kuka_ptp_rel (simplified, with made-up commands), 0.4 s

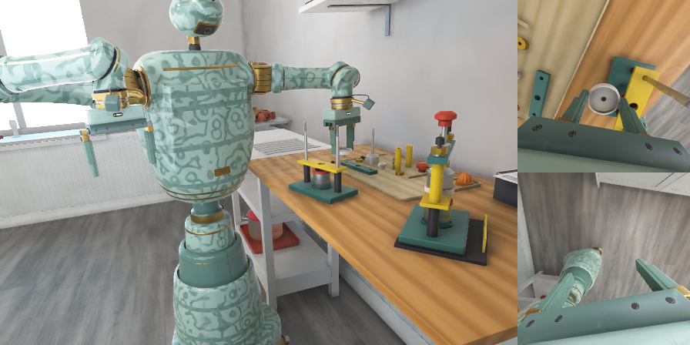R joints 135 81 -119 134 -116 113 -165, 326 -335 1080, 1 0 -100, 0 -100 0, 110. L joints 87 62 -82 120 122 -112 -90, 411 279 1010, 1 0 -100, -6 -100 0, 55. Torso joints 353. Base. Camera 1056 -507 1241, -78 56 -28, 60 80 -7

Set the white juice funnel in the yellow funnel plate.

R: PTP_REL {A1 0.02, A2 -0.03, A3 0.03, A4 0.06, A5 0.02, A6 0.02, A7 0.08}
L: PTP_REL {A1 2.19, A2 -7.47, A3 -2.17, A4 4.27, A5 1.17, A6 -0.57, A7 11.81}
L: GRIP(48.9)
